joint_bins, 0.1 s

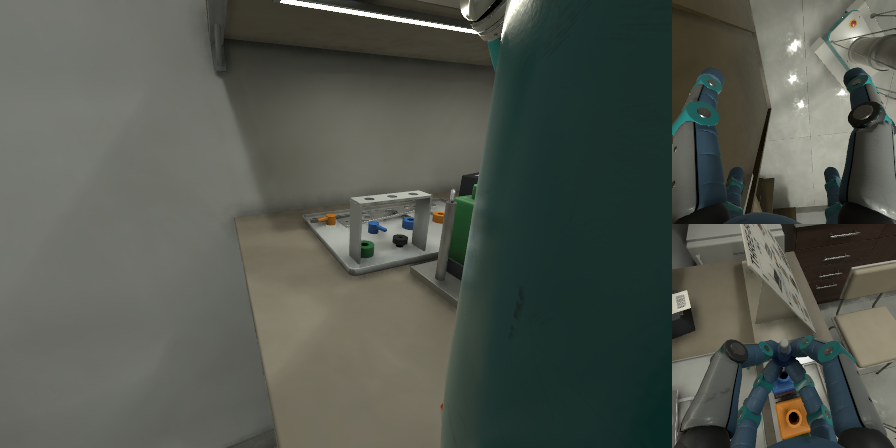R joints 46 143 -58 140 -85 111 109, 64 -581 260, -62 -52 -59, -13 81 -57, 13, tips 0 -15 123, 15 0 123, 0 11 122, -11 0 122. L joints 85 96 -58 114 -66 103 -48, 358 398 277, 0 0 -100, 0 -100 0, 126, tips 0 73 123, 73 0 123, 0 -73 123, -73 0 123. Torso joints 477. Base. Head -60 20. Camera 123 -80 220, 47 -81 -35, -86 -51 0

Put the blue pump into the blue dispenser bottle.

130 130 126 127 129 125 125 0 128 128 128 128 128 128 128 128 127 128 128 128 128 128 128 128 128 128 128 255 128 128 128 128 128 128 128 128 128 128 128 128 128 128 128 128 128 128
